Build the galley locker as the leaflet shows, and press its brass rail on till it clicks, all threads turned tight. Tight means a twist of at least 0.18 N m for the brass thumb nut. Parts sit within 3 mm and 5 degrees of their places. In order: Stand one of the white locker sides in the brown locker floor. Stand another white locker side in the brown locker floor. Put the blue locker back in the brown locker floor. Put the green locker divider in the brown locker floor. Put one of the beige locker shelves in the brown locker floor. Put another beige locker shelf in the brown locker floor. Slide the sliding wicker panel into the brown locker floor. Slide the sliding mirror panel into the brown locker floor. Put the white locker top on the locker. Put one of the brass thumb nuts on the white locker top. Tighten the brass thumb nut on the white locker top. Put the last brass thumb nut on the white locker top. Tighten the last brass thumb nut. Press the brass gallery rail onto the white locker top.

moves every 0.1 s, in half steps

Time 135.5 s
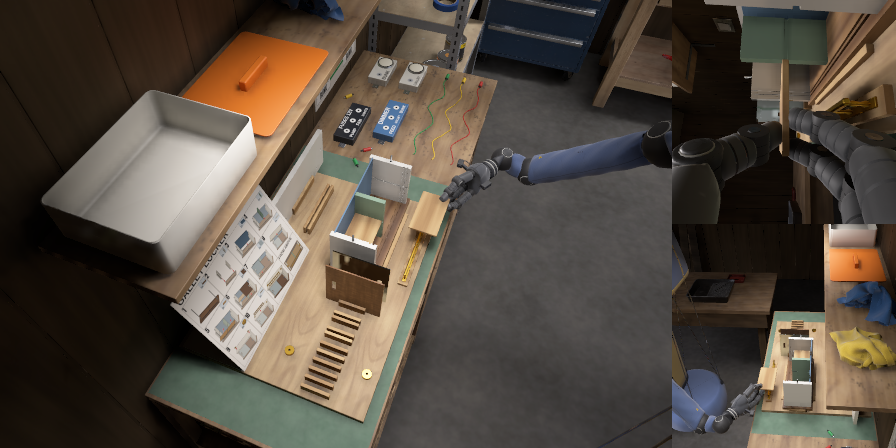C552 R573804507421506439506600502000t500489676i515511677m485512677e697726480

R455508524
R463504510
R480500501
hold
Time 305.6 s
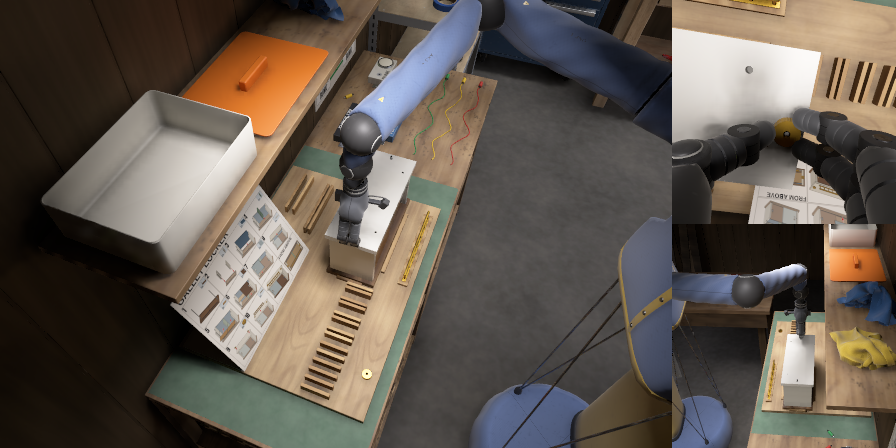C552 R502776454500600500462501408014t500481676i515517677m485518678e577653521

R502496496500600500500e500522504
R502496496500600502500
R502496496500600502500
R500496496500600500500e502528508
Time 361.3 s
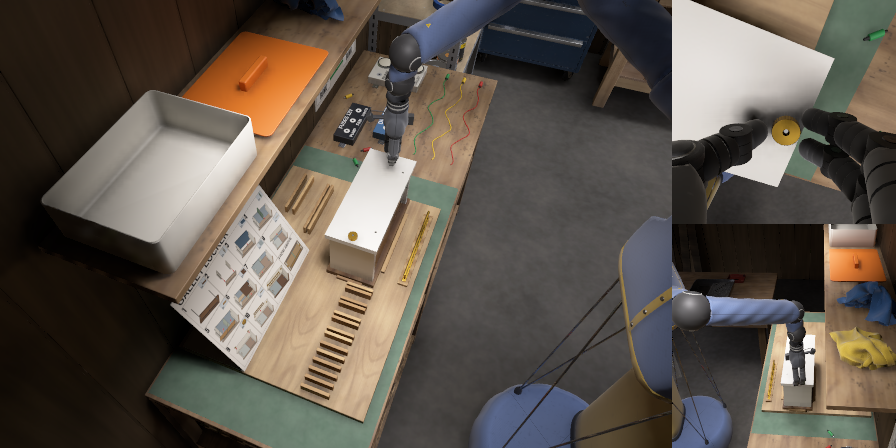C552 R533776527501600500510500599029t500473677i515525678m485525678e626640555

hold
hold
Rt500502500i500498500m500498500
R500496496500504500500t500506500i500494500m500494500
R498496496502506502500e500518504
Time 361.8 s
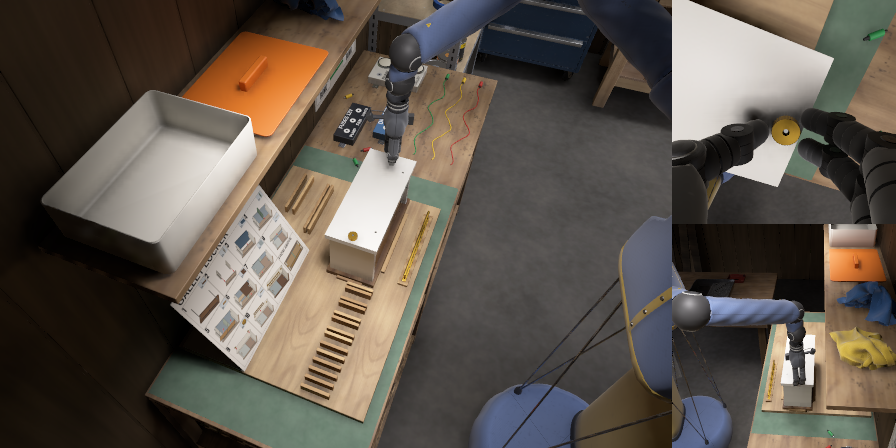C552 R533776527501600500511500599025t500476677i515523678m485523678e626640555

R498496496502512502500t500506500i500494500m500494500e504526508
R502498498500522500500t500506500i500494500m500498500
R500498498500552500500t500501499i500498499m500499499
R500498498500584500500t500508497i500495498m500493498
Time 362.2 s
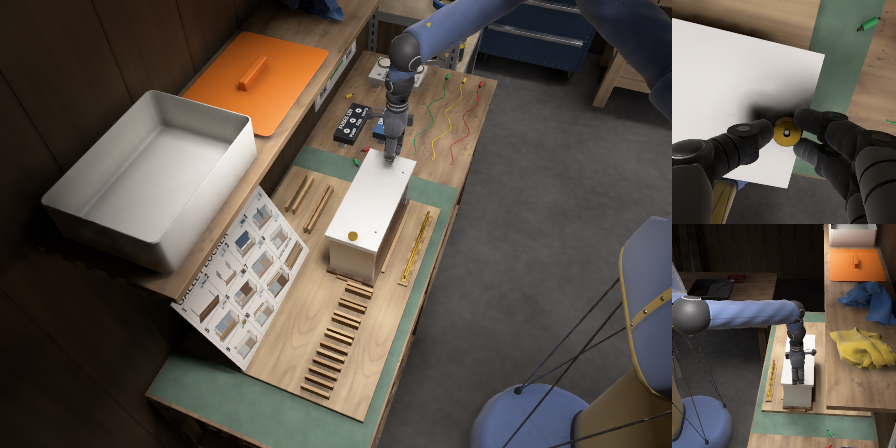C552 R532776527500600500530500595018t500479678i515518679m485520679e626644556

R500498498500600500500t500514494i500491496m500488496
R500496498500602500500t500519492i500487495m500485495
R502496498500602500500e500522504
R502496500500602502500
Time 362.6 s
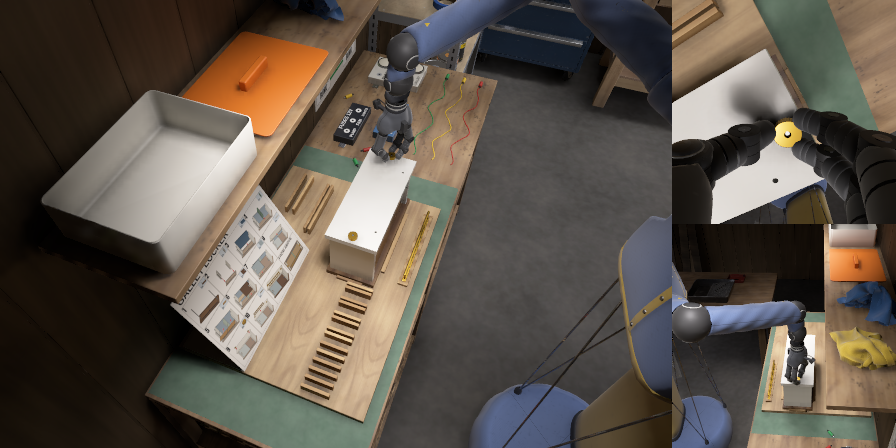C552 R532776528501600500586499550014t500481676i515517678m485518678e627648557

R502496498500602502500m500486495
R502496498500602500500e502518504
R502496498500600500500
R502496498500596500500e498504500
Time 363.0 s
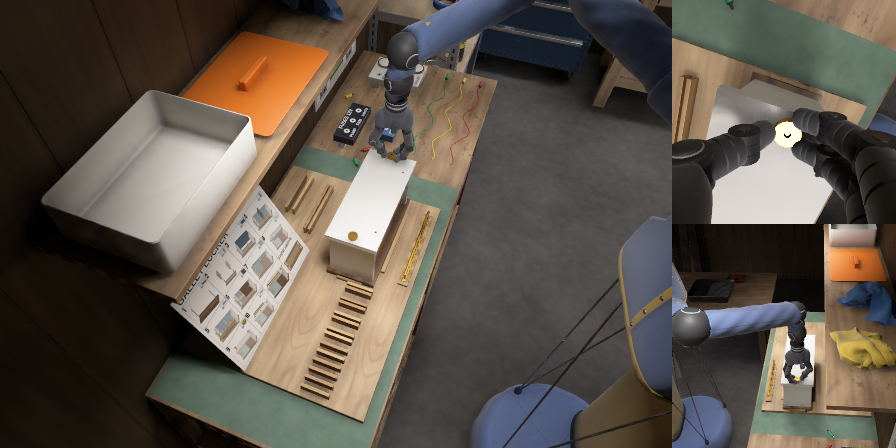C552 R532776528500600500598500480014t500481676i515517678m485518678e629652559

R502496498500596500500
R502496496500598500500e496510500
R502496496500600500500
R502496496500602500500
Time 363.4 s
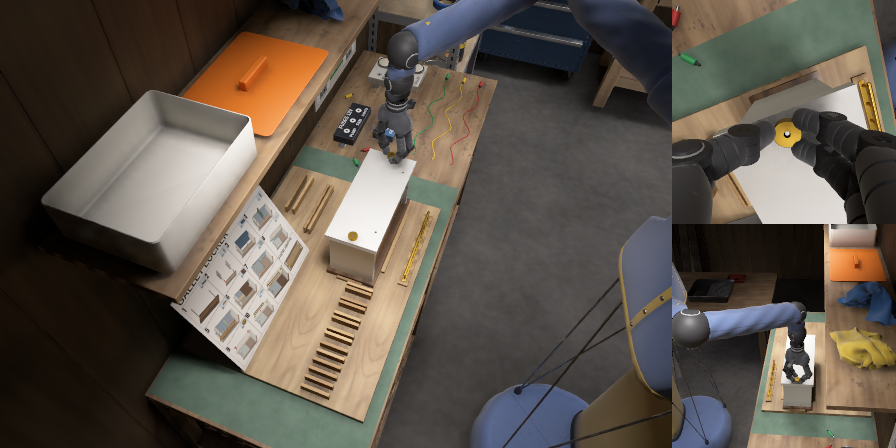C552 R532776529501600500561500421014t500481676i515517678m485518678e629653559

R502496496500602502500e504518504
R502496496500602502500
R502496496500602500500
R502496496500600500500e502512502
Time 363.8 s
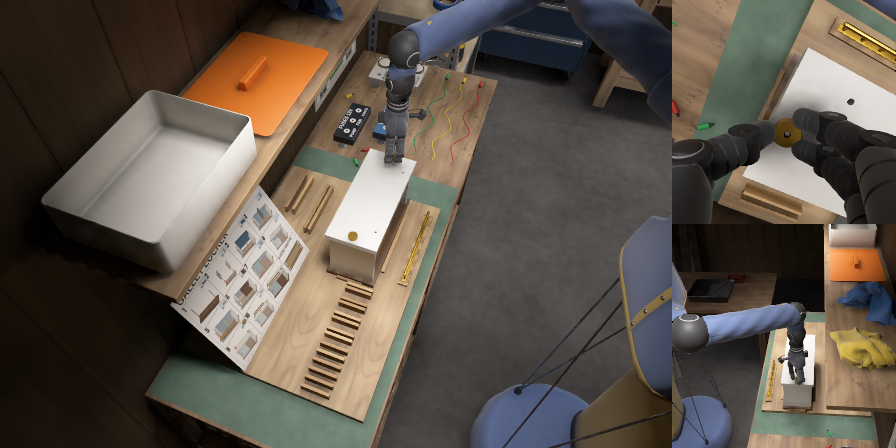C552 R533776529500600500491500400014t500481676i515517678m485518678e630657560

R502496496500598500500
R500494494500598500500
R500496496500598500500
R500496496500598502500e498512500
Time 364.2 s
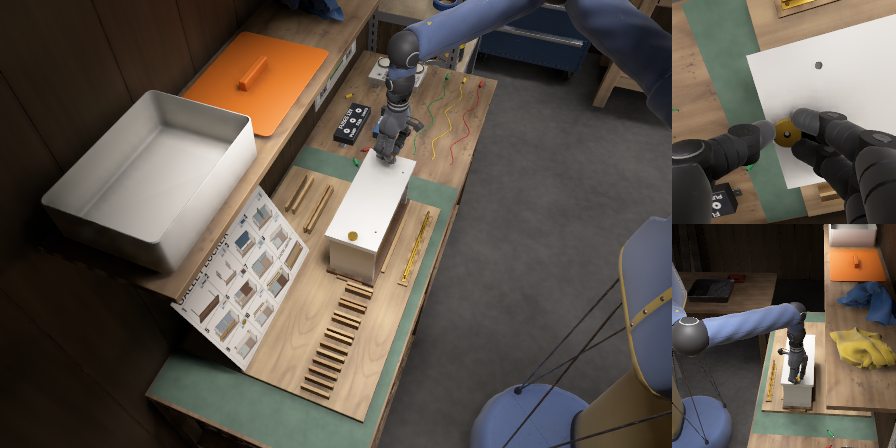C552 R533776528501600500428501430014t500481676i515517678m485518678e631660560

R500496494500598502500
R500496496500598500500
R500496496500598500500e498512500
R500496496500598500500
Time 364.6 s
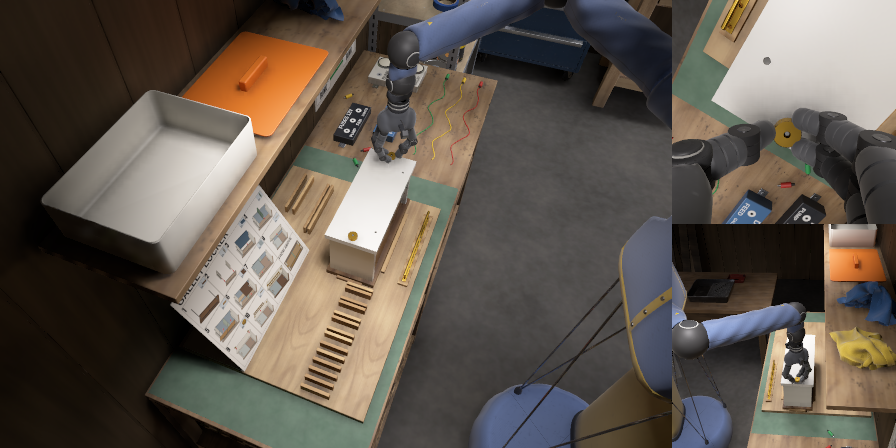C552 R533776528501600500400501494014t500481676i515516677m485518678e631661561

R500494496500598502500
R500496496500590502500
R500496498500558500500e498504500
hold
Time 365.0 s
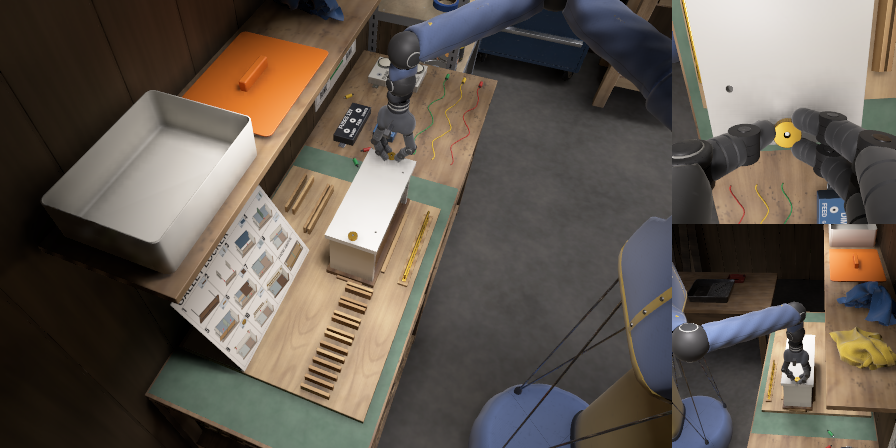C552 R533776527500600500414500551014t500481676i515516678m485518678e631664561

hold
hold
Rt500509496i500494498m500493497
R500494500500494500500t500499500i500499500m500499500e496490498
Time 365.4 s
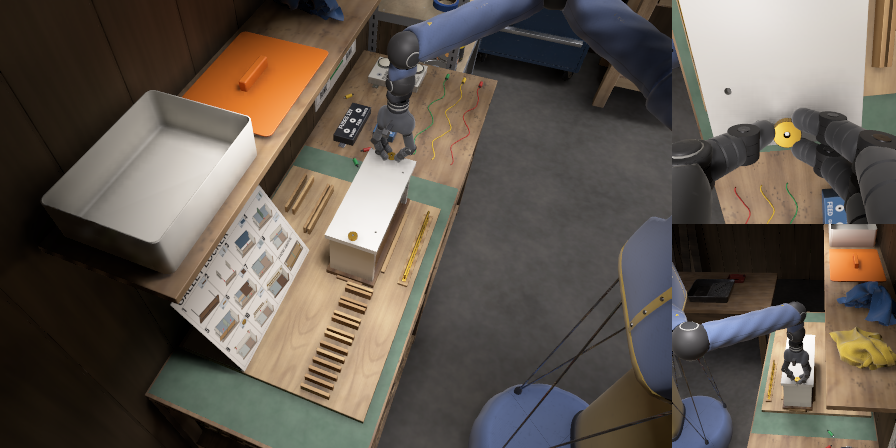C552 R533776528501600500415500552015t500480677i515517678m485518678e631663561

R500494500500486500500t500499500i500501500m500501500e492484496
R500496498502476500500t500498500i500503500m500503500e492484496
R502496498502448500500t500498500i500504500m500505500
R502496498500420500500t500496499i500507500m500506500e498488498
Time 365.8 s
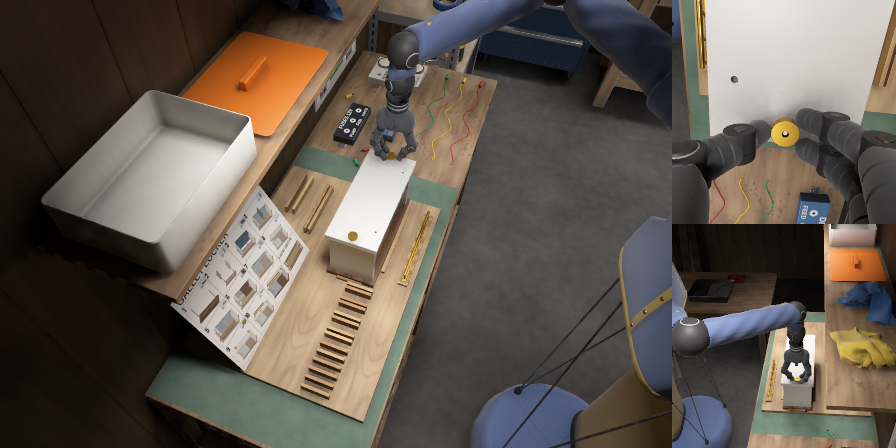C552 R533776528501600501404500527022t500476677i515520678m485522678e630660560

R502496500500406500500
R502496498500402500500
R502496498500402500500e496492498
R500496498500404500500
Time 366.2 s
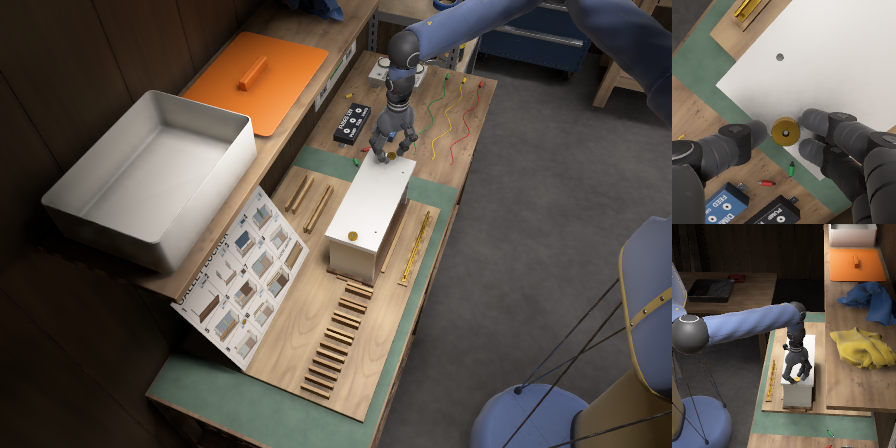C552 R533776528500600500409500458029t500473676i515525678m485525678e630657560

R500496498500404500500e494484496
R502498498502402500500
R500494498502402500500
R502496498500400500500e494488496
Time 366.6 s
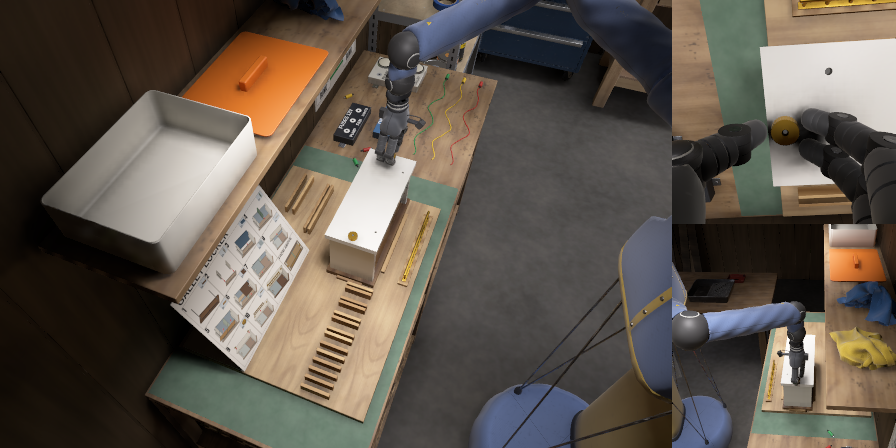C552 R533776528500600500459501409029t500473676i515525678m485525678e630654559

R500498498500400500500
R500496498500402500500
R500496496502404500500
R500496496502404500500
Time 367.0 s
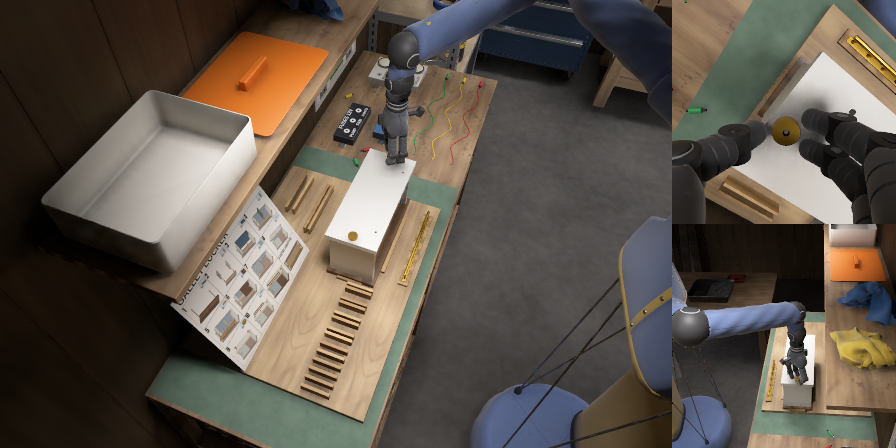C552 R532776528500600500528500404029t500473676i515525678m485525678e629651559

R500496496500402500500
R500496496500400500500
R502496496500398500500
R502496496500396500500e490486494
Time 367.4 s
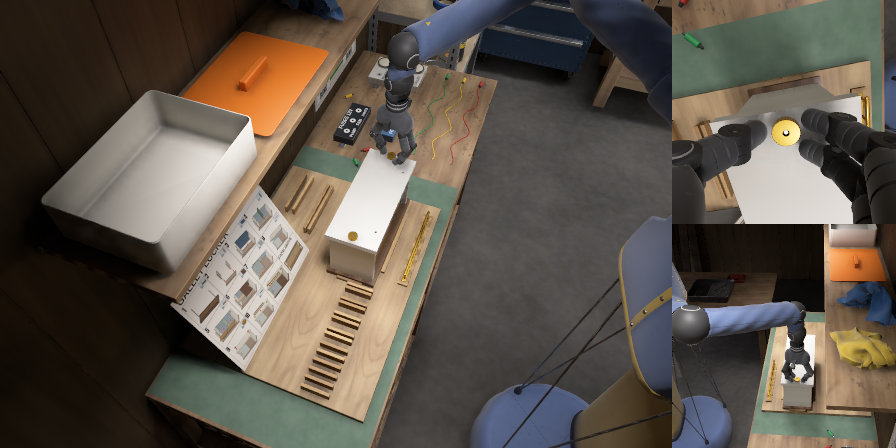C552 R532776528500600500585500448029t500473676i515525678m485525678e628650558

R500496496500398500500
R500496496502398500500
R502498496502398500500e494482494
R502496496500398500500
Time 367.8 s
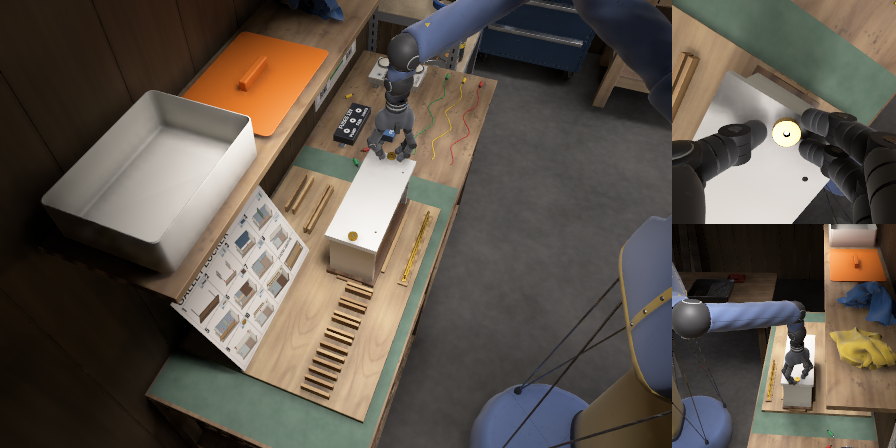C552 R532776528501600500598499519029t500473676i515525678m485525678e627646557

R502496496500398500500
R502496494500398500500e494482494
R504498496500398500500
R502494496500398500500
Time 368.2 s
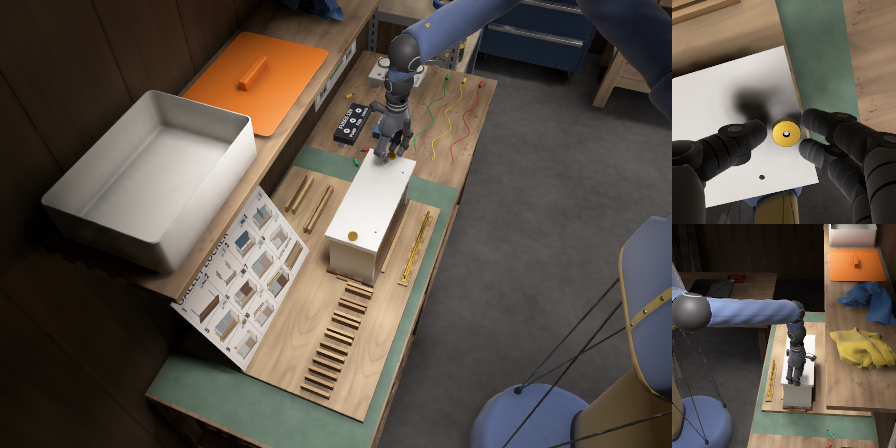C552 R532776528500600500559500581029t500473676i515525678m485525678e626641555

R504496496500398500500e492484492
R504496496500408500500
R502496496500444500500
R502496498500480500500
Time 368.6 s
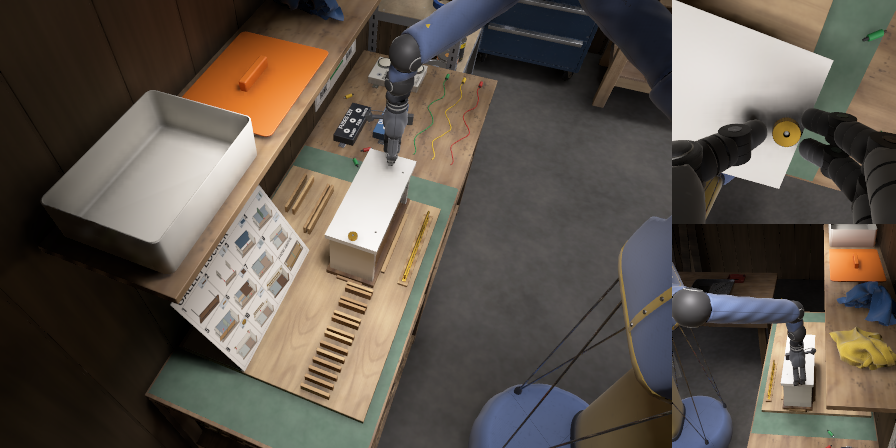C552 R532776527501600500511500599029t500473676i515525678m485525678e625638554

R502496498
hold
Rt500504500i500496500m500494500
R504498496502504500500
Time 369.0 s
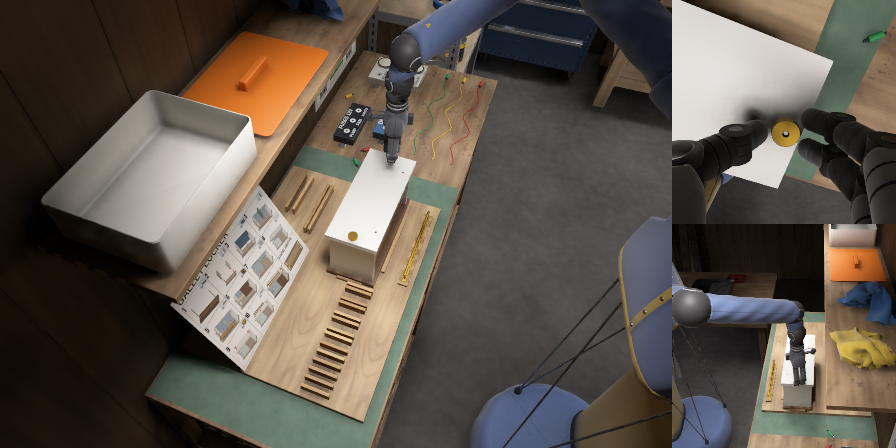C552 R532776527500600500511500599025t500475676i515523678m485523678e625638554

R504500496502508500500t500504500i500496500e500520506
R502498496500512500500t500504500i500496500m500494499e503530510
R502498498500524502500t500504500i500496500m500494499
R500496498500556502500t500499500i500501500m500499500
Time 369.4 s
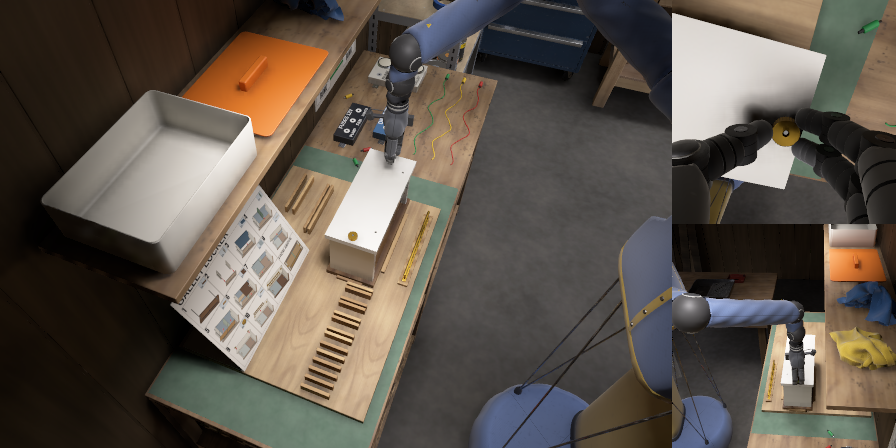C552 R533776528500600501525500597018t500478677i515519678m485518678e626641555

R500498496500584500500t500505498i500497499m500496499
R500498496500600500500t500510496i500494497m500493497
R498496498500602500500t500515494i500489496m500489495
R500496500500602500500t500516494i500488496m500488495e504520506
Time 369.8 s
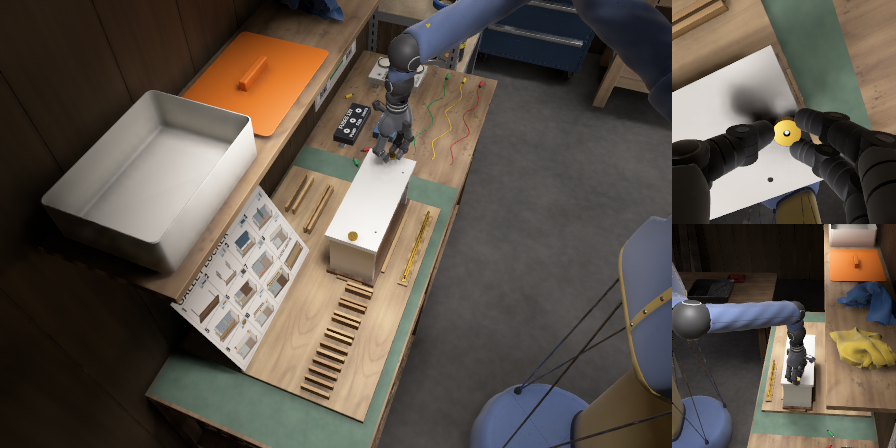C552 R532776527501600500582499557015t500480675i515518677m485516677e627646557

R500496500500602502500t500515494
R502496500500602502500i500488496
R502496502500602500500e502518504
R502496502500602500500
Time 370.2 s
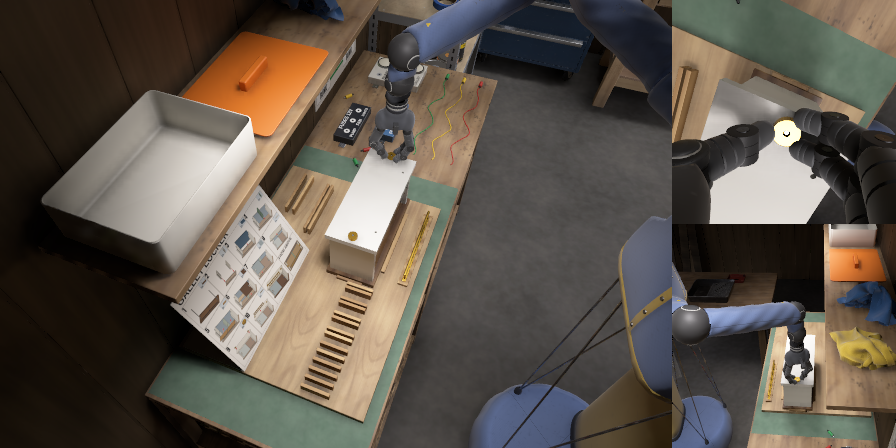C552 R532776528500600500599500487014t500480676i515518677m485516677e628650558

R502496500500602500500
R504496500500600500500e502518504
R504496500500596500500e502504502
R506496500500594500500e500500500
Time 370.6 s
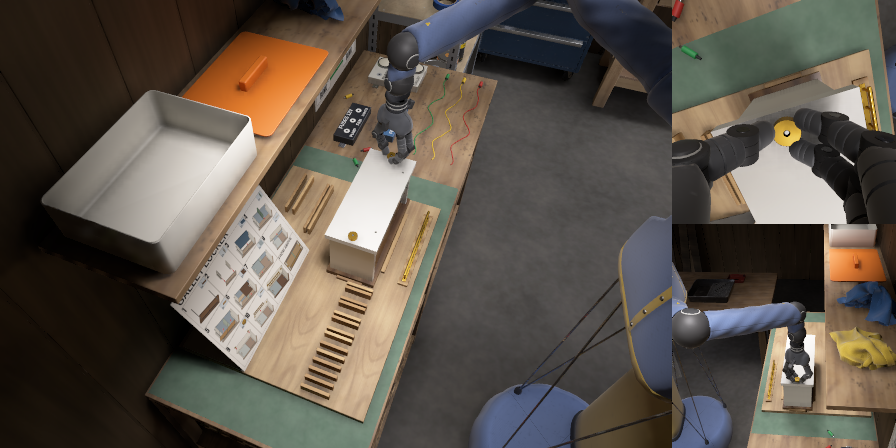C552 R532776528500600500566500425014t500480676i515518677m485516677e629652559

R506496500500598500500
R506496498500600500500
R506496498500602500500e504514504
R506496498500602500500
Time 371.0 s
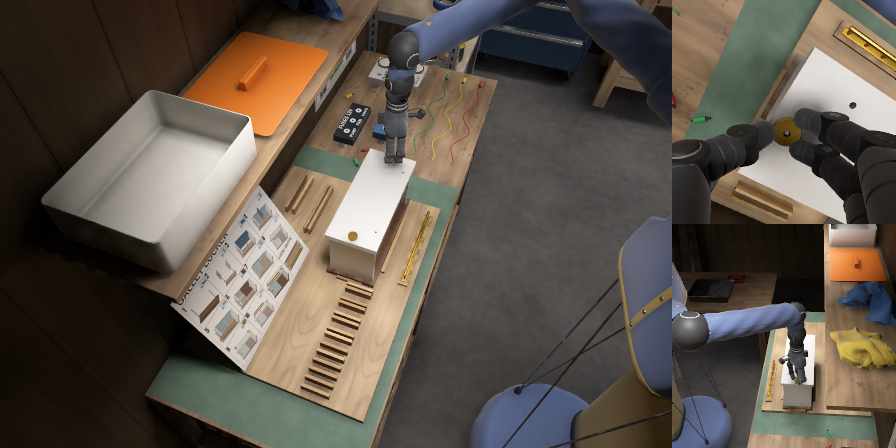C552 R532776529500600500499500400014t500480675i515518677m485516677e630654559

R506496496500602500500
R506496496500602500500e504518504
R506496496500600500500
R506496494500598500500e500516502
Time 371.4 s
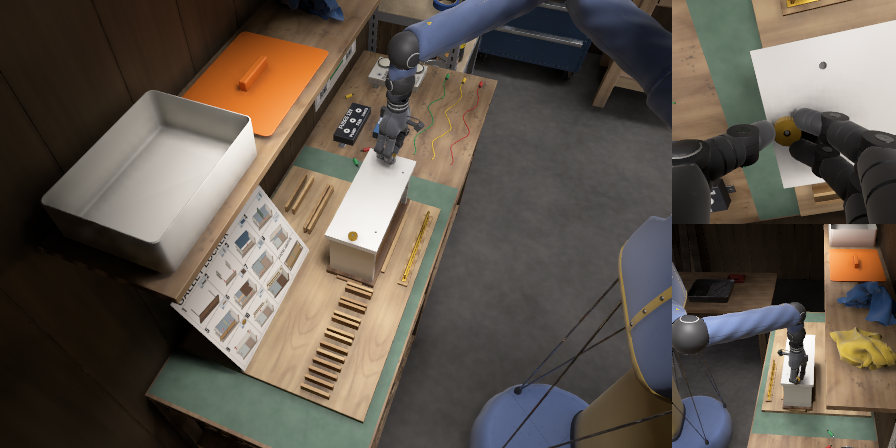C552 R533776529500600500433500426014t500481675i515518677m485516677e631657560

R504496494500598500500
R504496494500598500500e502510502
R504496494500596500500
R502494492500596500500
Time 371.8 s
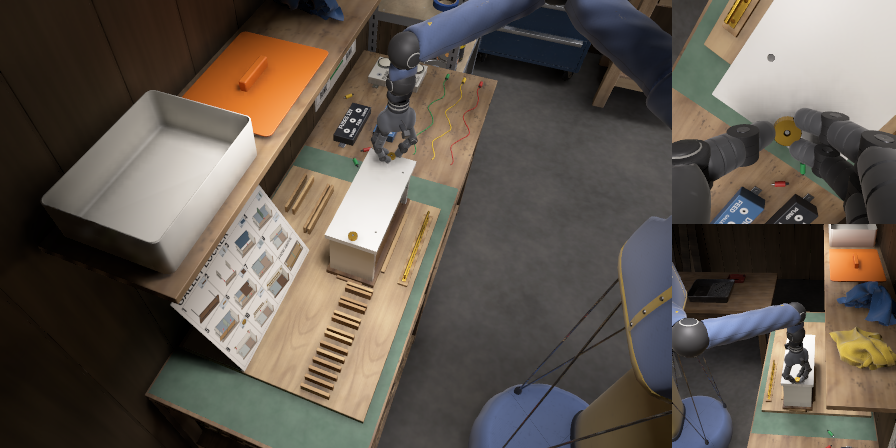C552 R533776528500600501401501487014t500480675i515518677m485516677e631660561

R502496492500598500500e500514502
R502496494500598502500e502512502
R502496494500584502500
R502496494500550500500
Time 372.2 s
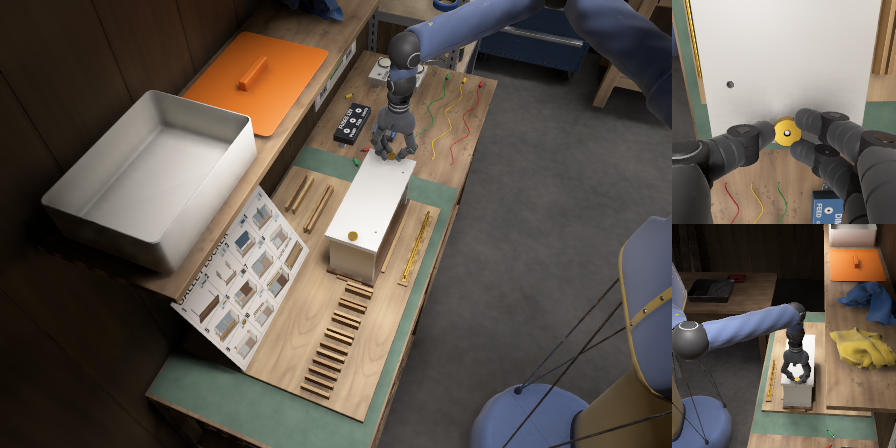C552 R533776528500600501413500549014t500481675i515518677m485516677e632662561

R500494496500518500500
hold
hold
R500494496500496500500t500510496i500492497m500493498e496492498
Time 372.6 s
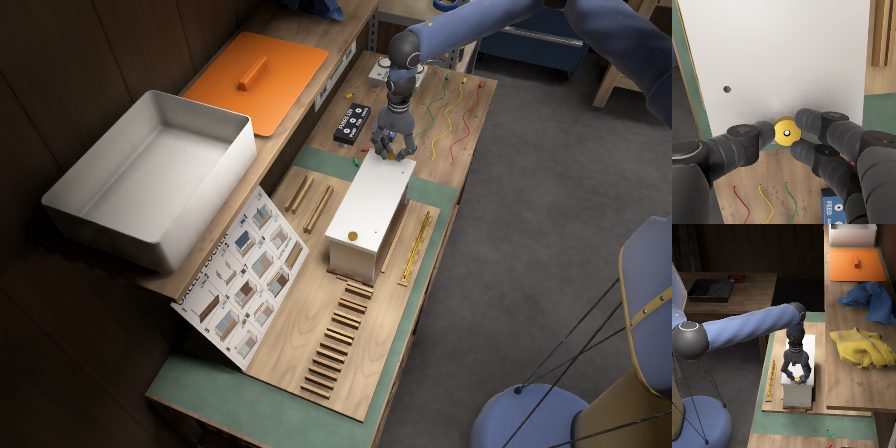C552 R533776528500600501415500552014t500480675i515518677m485516677e632663561

R500494496500494500500t500502499i500498499m500498499e492486496
R500494496500490500500t500499500i500501500m500501500e492486496
R500496496500480500500t500498500i500502500m500502500e494482496
R502496498500450500500t500497500i500503500m500503500
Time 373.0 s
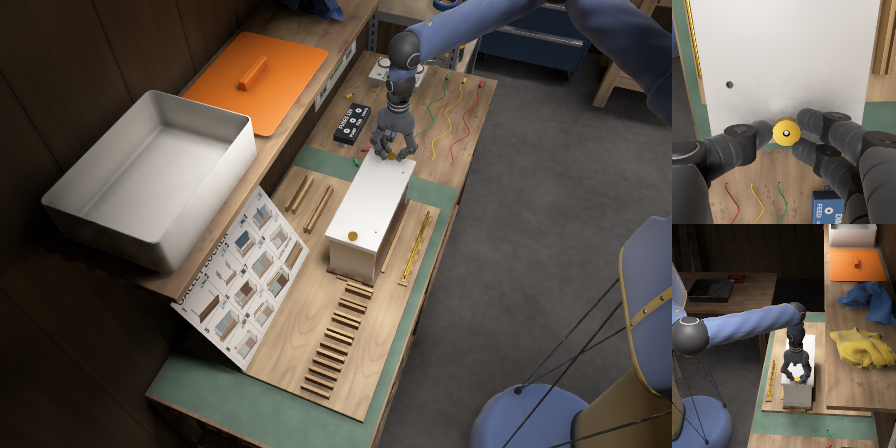C552 R533776528500600500409500541019t500478676i515520678m485518678e631659560

R502494498500420500500t500497500i500503500m500504500
R502496498500404500500e496492498
R502496498500402500500t500499500i500502500m500502500
R502496500502402500500i500502500m500503500e494486496
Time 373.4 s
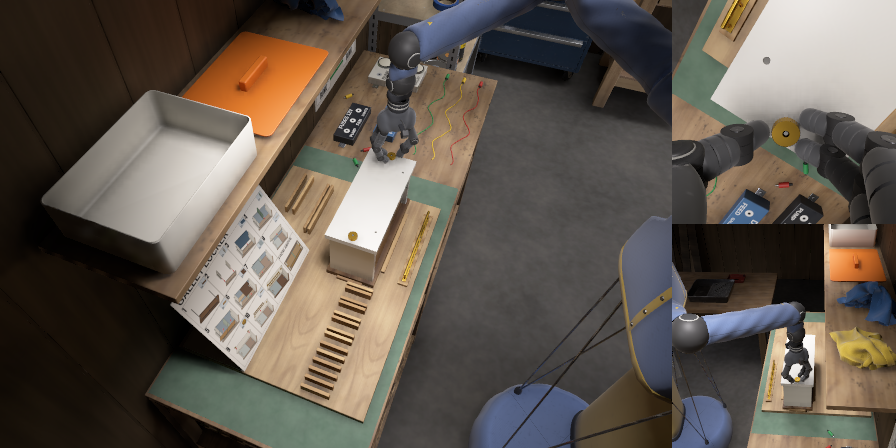C552 R533776528500600500403500475025t500475676i515523678m485522678e630656560

R502498500502402500500t500499500m500503500
R500496498500402500500
R502496498500402500500e492492496
R500496498502402500500
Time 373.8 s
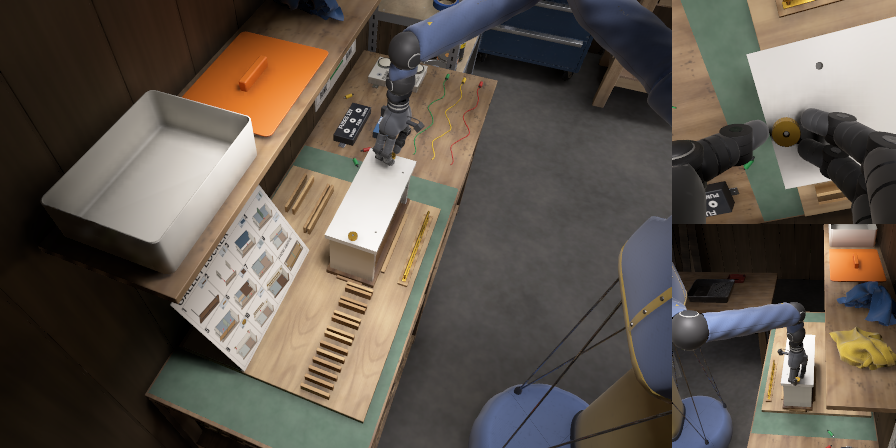C552 R533776528500600500443500418027t500474676i515524678m485524678e630654559

R500496498502406500500t500499500
R500496498500406500500m500501500
R500496498500404500500
R502498498502400500500
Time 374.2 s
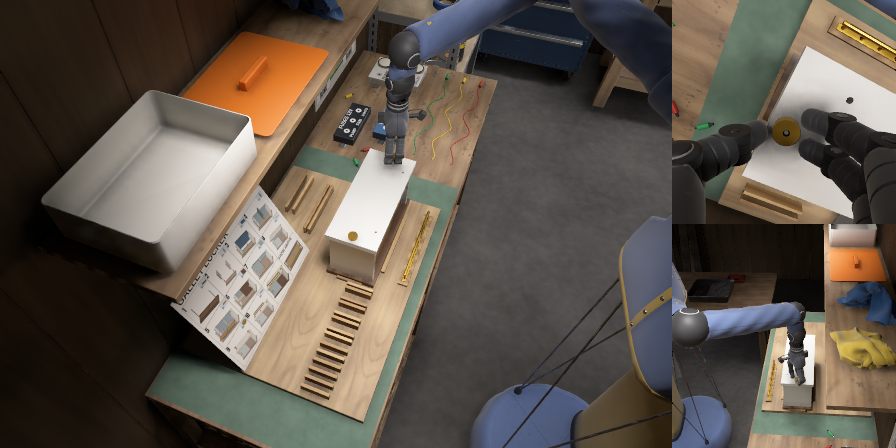C552 R533776528500600500509500400029t500474676i515524678m485525678e629652559

R502498496502398500500e490488494
R500496496500398500500
R498494496500398500500
R500496496502398500500e490486494
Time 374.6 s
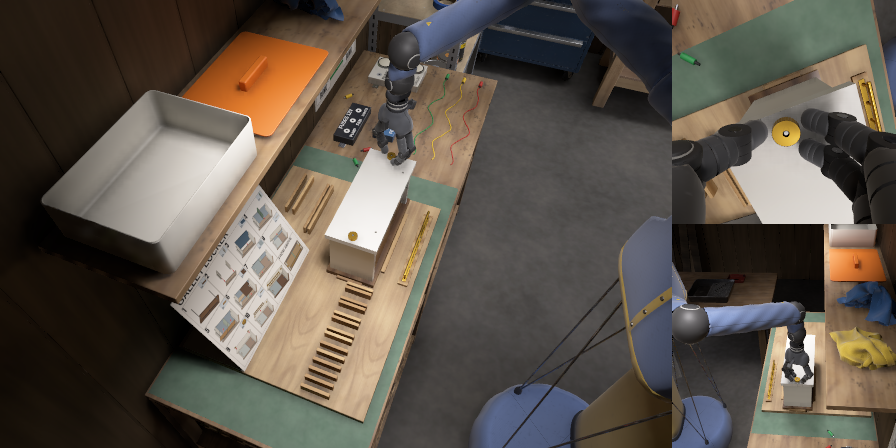C552 R532776528500600500574500433029t500474676i515524678m485525678e628649558

R502498496502398500500
R502496494500398500500e490482492
R502496496500398500500
R500494496502398500500
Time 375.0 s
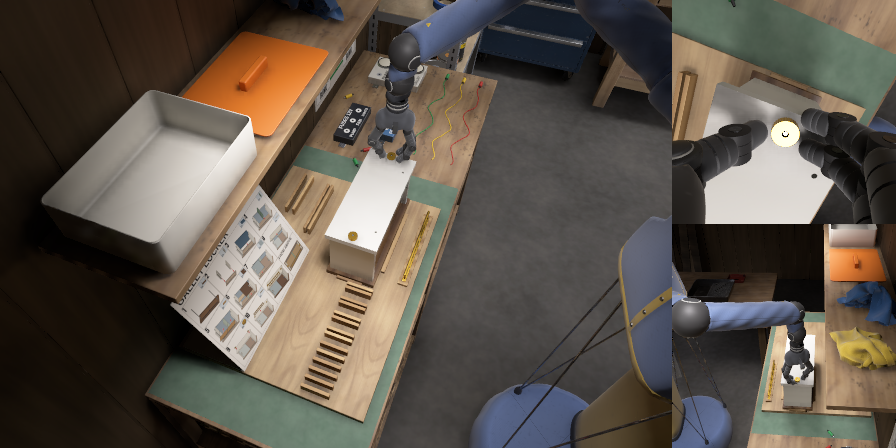C552 R532776528500600500600500501029t500474676i515524678m485525678e627645556

R502496494502398500500e488484491
R504498494500398500500
R502496496500398500500e490482492
R504496496500398500500
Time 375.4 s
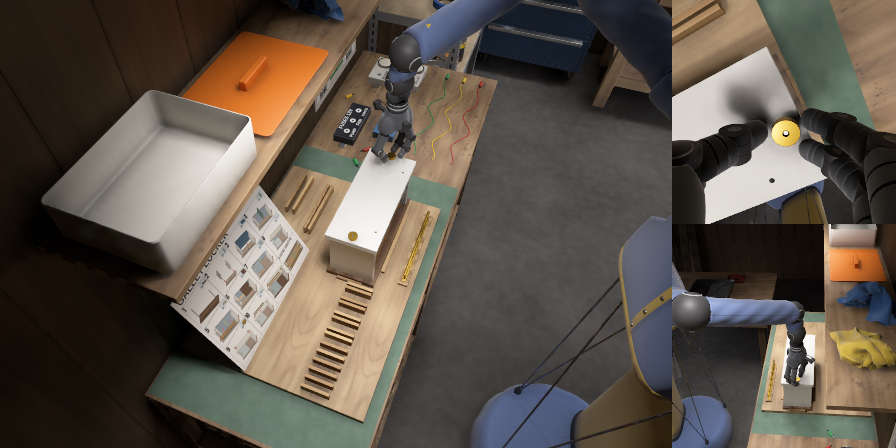C552 R532776528500600500573500568029t500474676i515524678m485525678e626640555

R504496496502398500500
R502496496500398500500e491480490
R502496498500408500500
R502496498500444500500
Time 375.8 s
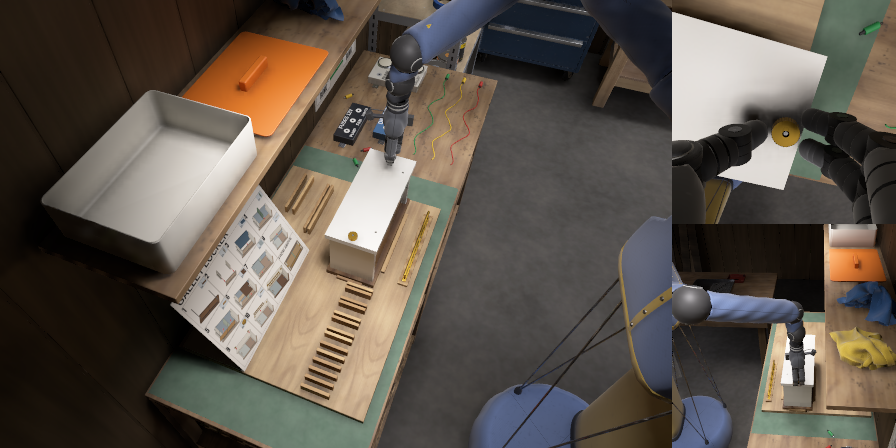C552 R532776527500600500514500599029t500474676i515524678m485525678e624636553

R504496498500480500500
hold
R502496498500500500500
hold
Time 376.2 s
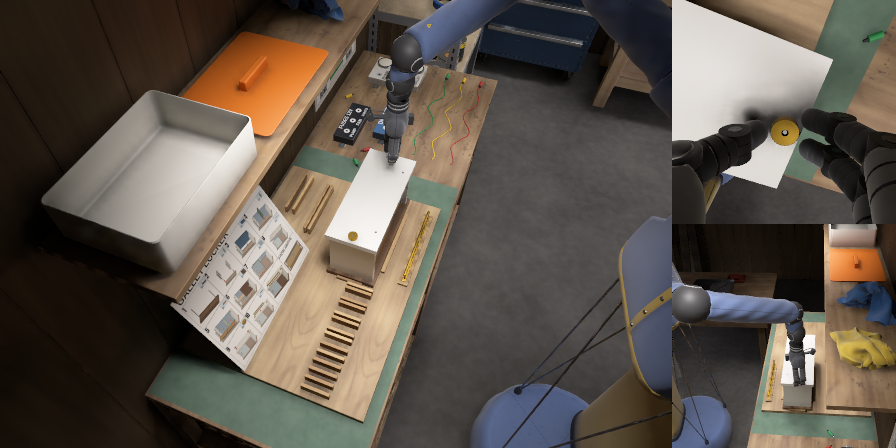C552 R533776528500600500510500599029t500474676i515524678m485525678e624635553

Rt500503500i500496500m500496500
R500498494502504500500
R500498494502508500500t500503500i500496500m500496500e496518504
R500496494500512500500t500503500i500496500m500496500e500528508
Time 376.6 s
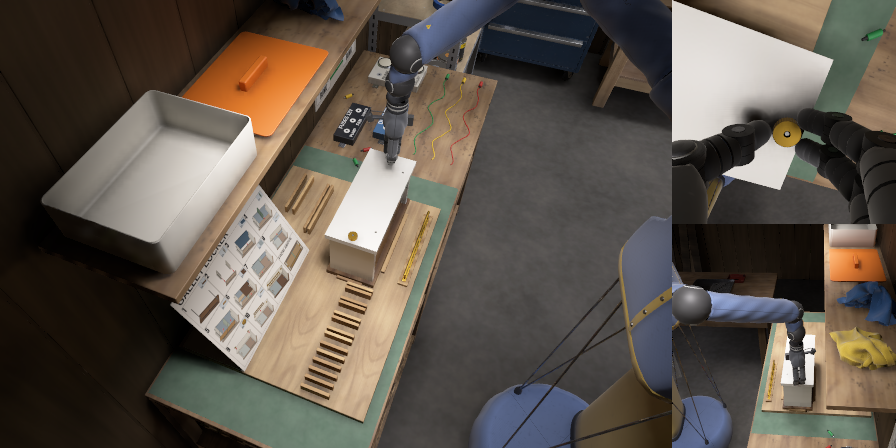C552 R532776527500600501514499599021t500477676i515520678m485521678e624636553

R502496498500524500500t500503500i500496500m500496500
R502496498500556500500t500503501i500501500m500499500
R500496498500584500500t500499500i500500499
R500498498500598500500t500505498i500495498m500495498
